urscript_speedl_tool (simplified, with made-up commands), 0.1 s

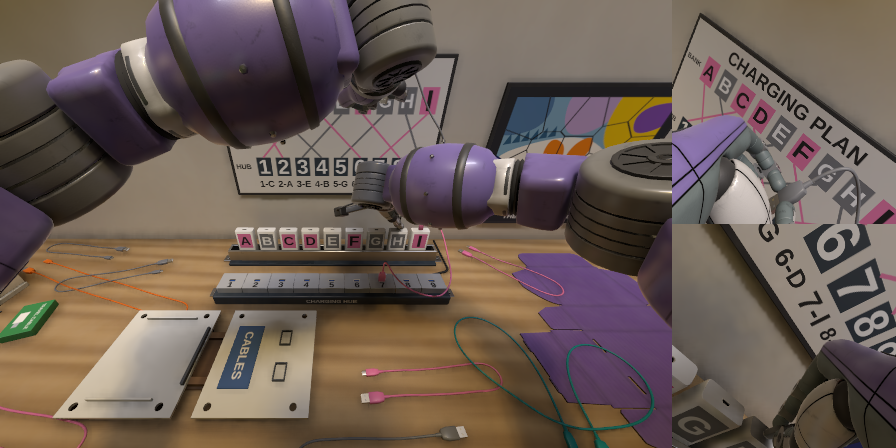R 155 321 506, 45 88 13, 16 -22 96, 0, tips 11 40 123, 16 54 126, 6 45 63, -10 43 56. L 86 41 454, 61 42 67, 74 0 -67, 4, tips 18 -33 106, 19 -59 107, 7 -45 63, -10 -43 56. Base. Head 0 33. Camera 440, 0 54 84, 100 0 0

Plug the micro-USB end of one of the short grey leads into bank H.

right: speedl(in_tool([0.005, -0.007, 0.019, 0.04, -0.09, 0.36]), a=5)
right: rq_move(255)
right: set_thumb([0.000, 0.000, 0.000])
right: set_index([0.000, 0.000, 0.000])
right: set_middle([0.000, 0.000, 0.000])
right: set_ring([0.000, 0.000, 0.000])
left: speedl(in_tool([0.000, 0.000, 0.000, 0.00, 0.00, 0.00]), a=5)
left: rq_move(255)
left: set_thumb([0.000, 0.000, 0.000])
left: set_index([0.000, 0.000, 0.000])
left: set_middle([0.000, 0.000, 0.000])
left: set_ring([0.000, 0.000, 0.000])
set_base([0.000, 0.000, 0.00])
set_head([0.00, 0.00])
